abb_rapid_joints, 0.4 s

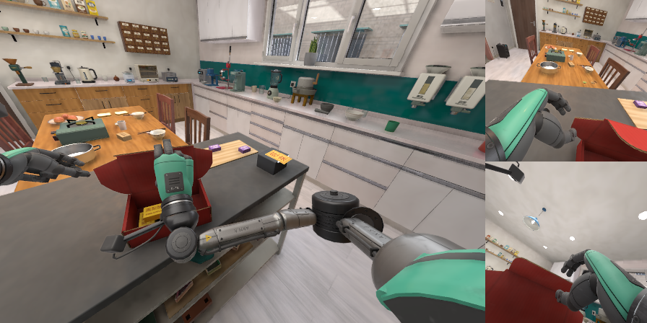R joints 67 32 -84 119 -51 -87 94, 543 -18 237, 97 2 -23, 23 -10 97, 35, tips 15 22 124, 24 71 125, 7 71 125, -10 41 62, -22 39 56. L joints 45 31 -14 109 34 -78 71, 619 184 206, 36 -61 -70, -87 -50 -1, 35, tips 15 -22 125, 23 -72 125, 6 -72 125, -10 -40 66, -21 -39 59. Torso joints 239. Base. Head -25 25. Camera 142 -39 463, 76 -38 -53, -42 -91 6
T_ROB_R: MoveAbsJ [66.9,32.0,-84.1,119.2,-51.3,-86.8,94.3], vmax, fine, tool0;
T_ROB_R: g_MoveTo 34.6;
T_ROB_R: Set_thumb [15.2,21.7,124.1];
T_ROB_R: Set_index [23.8,71.5,125.3];
T_ROB_R: Set_middle [6.7,71.3,124.7];
T_ROB_R: Set_ring [-10.4,40.5,62.4];
T_ROB_R: Set_little [-22.1,39.3,56.0];
T_ROB_L: MoveAbsJ [44.5,31.4,-13.8,109.3,34.4,-78.4,71.3], vmax, fine, tool0;
T_ROB_L: g_MoveTo 34.5;
T_ROB_L: Set_thumb [14.7,-22.2,124.6];
T_ROB_L: Set_index [23.3,-71.5,125.4];
T_ROB_L: Set_middle [6.0,-71.8,125.5];
T_ROB_L: Set_ring [-9.9,-40.1,66.0];
T_ROB_L: Set_little [-21.3,-39.1,59.5];
Set_torso [238.7];
Set_base [0.0,0.0,0.0];
Set_head [-25.0,25.0];

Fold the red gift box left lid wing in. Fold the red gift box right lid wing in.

T_ROB_R: MoveAbsJ [65.4,42.0,-73.6,130.1,-30.7,-85.2,98.1], vmax, fine, tool0;
T_ROB_R: g_MoveTo 34.8;
T_ROB_R: Set_thumb [15.3,22.4,123.9];
T_ROB_R: Set_index [23.6,72.4,125.1];
T_ROB_R: Set_middle [6.7,71.8,124.7];
T_ROB_R: Set_ring [-10.3,40.3,66.5];
T_ROB_R: Set_little [-21.6,39.3,59.1];
T_ROB_L: MoveAbsJ [44.6,31.4,-13.8,109.4,34.4,-78.5,71.4], vmax, fine, tool0;
T_ROB_L: g_MoveTo 34.9;
T_ROB_L: Set_thumb [14.8,-22.2,124.8];
T_ROB_L: Set_index [23.3,-71.7,125.4];
T_ROB_L: Set_middle [6.8,-71.4,125.3];
T_ROB_L: Set_ring [-10.0,-40.1,65.2];
T_ROB_L: Set_little [-21.1,-39.1,59.6];
Set_base [0.1,0.1,0.0];
